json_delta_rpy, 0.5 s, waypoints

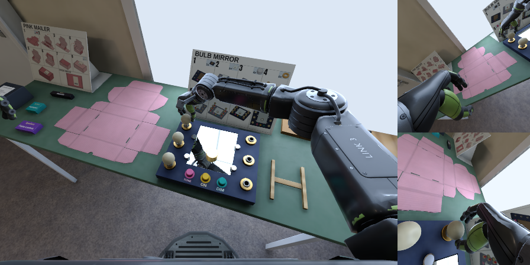R 603 53 89, -1 -1 -100, 74 67 -1, 46, tips 12 15 124, 23 76 125, 6 77 125, -10 40 66, -22 39 59. L 362 487 308, 1 -1 -100, -98 19 -1, 45, tips 15 -16 125, 24 -77 125, 6 -77 125, -10 -40 66, -22 -39 59. Base. Head 0 52. Camera 99 5 611, 62 0 -79, 0 -100 0

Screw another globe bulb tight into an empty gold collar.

{"right": {"position": {"x": -18.9, "y": 3.2, "z": 0.3}, "rotation": {"roll": 0.2, "pitch": -0.5, "yaw": 0.4}, "grip": 0.47, "thumb": {"thumb_x": 4.3, "thumb_y": 1.8, "thumb_z": 0.1}, "index": {"index_x": 0.8, "index_y": 1.3, "index_z": -0.4}, "middle": {"middle_x": 0.2, "middle_y": -0.6, "middle_z": 0.5}, "ring": {"ring_x": -0.1, "ring_y": 0.5, "ring_z": -0.9}, "little": {"little_x": 0.2, "little_y": 0.0, "little_z": 0.0}}, "left": {"position": {"x": -0.4, "y": -1.3, "z": 0.8}, "rotation": {"roll": 0.3, "pitch": -0.2, "yaw": -0.9}, "grip": 0.46, "thumb": {"thumb_x": 0.3, "thumb_y": -0.3, "thumb_z": -0.2}, "index": {"index_x": 0.0, "index_y": -0.1, "index_z": 0.0}, "middle": {"middle_x": -0.1, "middle_y": 0.5, "middle_z": -0.1}, "ring": {"ring_x": -0.1, "ring_y": -0.5, "ring_z": -0.5}, "little": {"little_x": 0.2, "little_y": 0.0, "little_z": -0.3}}, "base": {"forward": 0.1, "left": 0.4, "turn_left": 0.0}}
